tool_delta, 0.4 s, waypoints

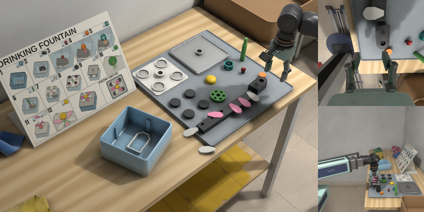R 412 1016 1131, 0 100 0, -65 0 76, 57. Base. Camera 1109, 0 72 69, 100 0 0

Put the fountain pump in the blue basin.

R528535522500500492500 B500500500
